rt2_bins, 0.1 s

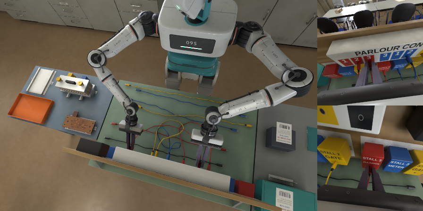R 638 -245 65, 71 0 -71, 0 -100 0, 13. L 637 148 225, 71 0 -71, 0 -100 0, 13. Base. Camera 697 62 1096, -32 -19 -93, -25 96 -11

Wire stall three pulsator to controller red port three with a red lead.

0 128 128 128 128 128 128 200 128 128 128 128 128 128 200 128 128 128
